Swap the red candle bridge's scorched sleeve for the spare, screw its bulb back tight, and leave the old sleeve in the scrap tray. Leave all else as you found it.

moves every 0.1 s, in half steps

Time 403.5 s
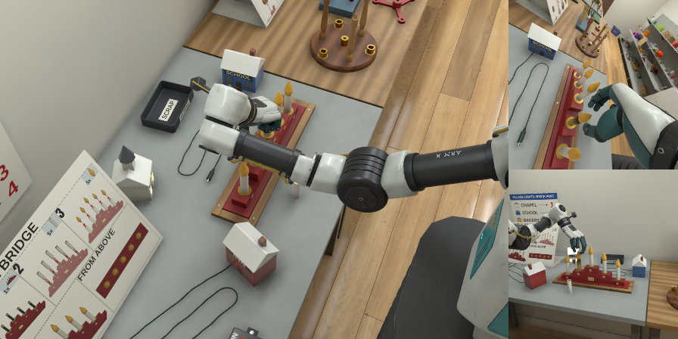C552 R500760474501600500566500575033t515523624i524570625m506571625r490540566l479539560e553722415

R502536496501498503500
R501524498501496503500t500505500i500495500m500495500
Rt500504500i500495500m500495500
R501500498t500504500i500495500m500495500
Rt500504500i500494500m500495500
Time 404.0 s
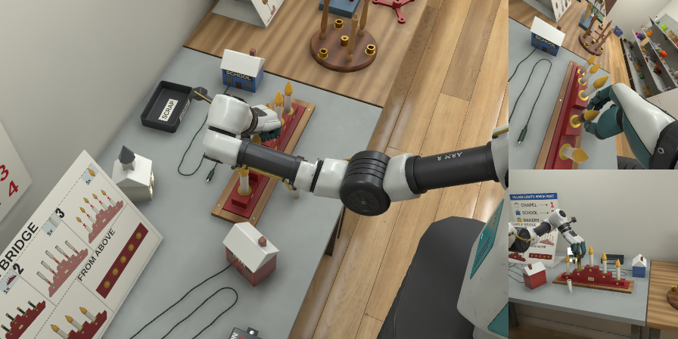C552 R500765474500600500564500577018t515529624i524563626m506563625r490540566l479539560e554724415

R501496498500502500500t500499500i500499500m500495500
Rt500501500i500498500m500499500
R502496496500502500500t500509497i499495498m500497498r500500499l500500499
R502496496500502500500t501517495i498491497m499494496r500500497l501500497
R502496496500496500500
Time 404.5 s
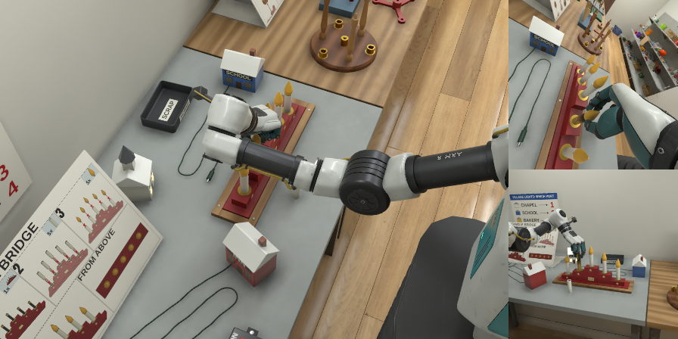C552 R501766474500600500565500576014t515531624i524561626m506560625r490540565l479539559e554723415

R501496498500460500500m500494497r500500497l501501497
R501496498500418500500t502515496i499491497m500494498r500500497l501500497
R502496496500386500500r500500497l500500498
R500496496502374501500t499515495r500500497l500500498
R499496497502368501500t497515495i498490497r500500497l500500498
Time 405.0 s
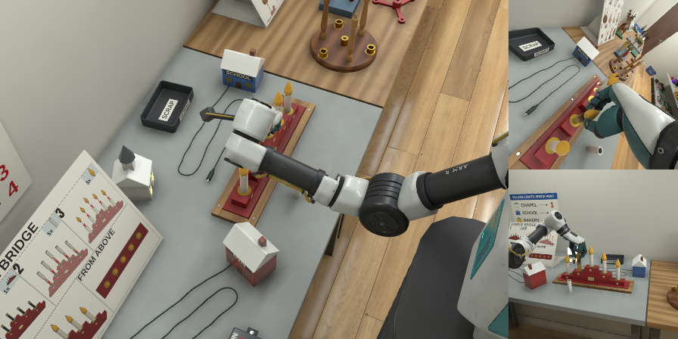C552 R500766474500600499506501600013t518532624i525561626m506559625r490540560l479539555e566737410

R499496497502368501500t497516495i498489497l500501498
R500496496502368501500t499518494i497488496m500492497r500501498l500501498
R500496496502370501500t500520493m500491496
R500496494500372500500t501520493l500501499
R500496494500372500500r499501499l500501499
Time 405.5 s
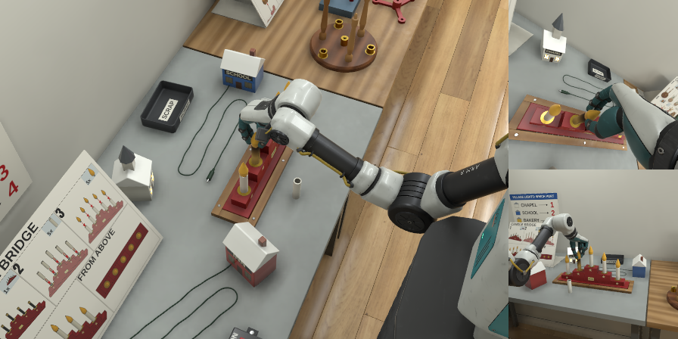C552 R500766474501600501416500554013t515532624i524560626m506560625r490541557l478541552e582744419

R500496494498370499500
R500496494498370499500
R501496492498370499500t503520493r500502499
R503496493497372501500
R503494493497380501500
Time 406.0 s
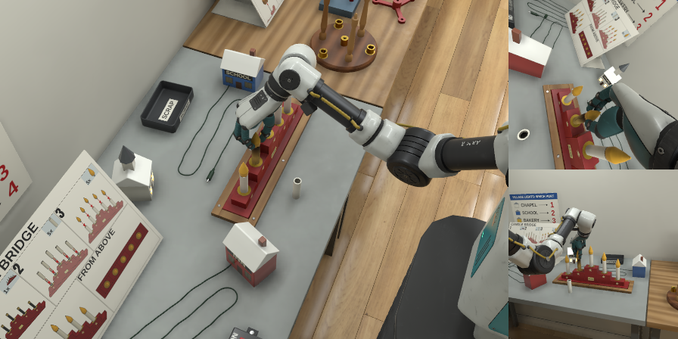C552 R500765474501600501412501452013t514532624i524560625m506560625r490543556l478542551e581734440

R503494493497394501500
R503496493497408501500
R503496493498424499500t502514496i499493498m500494498
R503496493500452500500t500503499i500498499m500499499
Rt500499500i500502500m500502500
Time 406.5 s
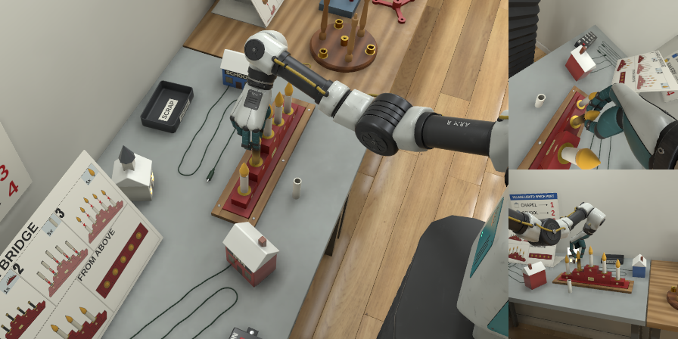C552 R500765473500600499464499407014t515530624i524560625m506559625r490543556l478541551e564716444

R502496494t500498500i500504500m500504500
Rt500496499i500509500m500508500r500499501l500500501
Rt501495499m500508500r500498504l500500503
Rt502496500r500499503l500499503
Rt501499500r500499506l501498505
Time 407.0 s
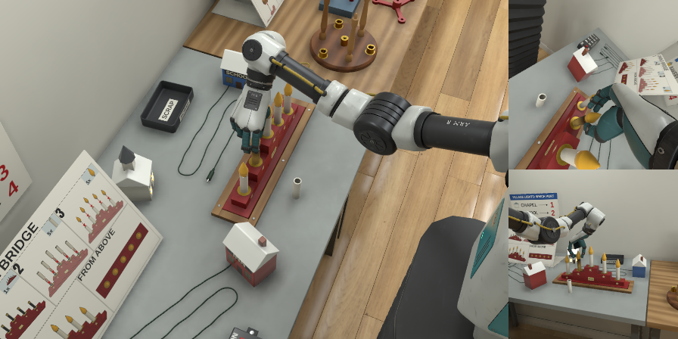C552 R500765473500600500466500406030t515523624i524568625m506569625r490541559l478541554e563715444

Rt500501500r500499505l501498504
Rt500502500r500499505l500500503
Rr500500502l500500502
Rr500500502l500500502
R503496497
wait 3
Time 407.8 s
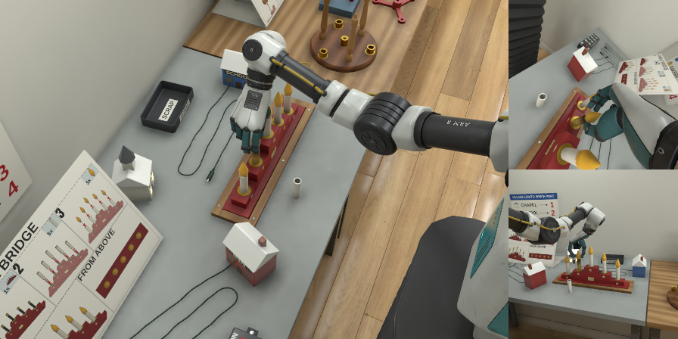C552 R500765473500600500466500406029t515525624i524569625m506569625r490540566l478539559e564715444

R501496498500532500500
R501496498500562500500
R503498497500582500500
R502496496500594500500
R502496496500612500500
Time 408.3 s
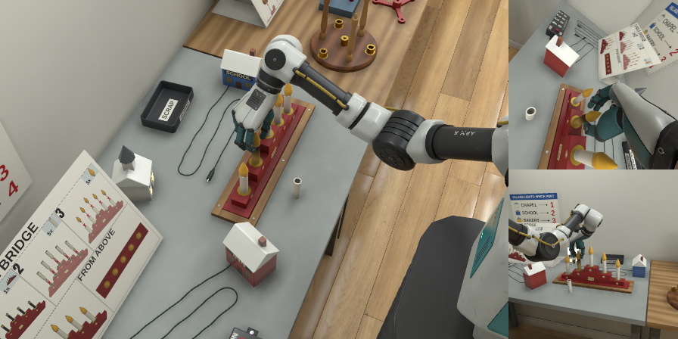C552 R501765474500600500426501433029t515525624i524569625m506569625r490540566l478539559e576729443

R500496496500624500500
R498498495499630502500
R497496497501630503500
R498496499502628501500
R500496500502628501500
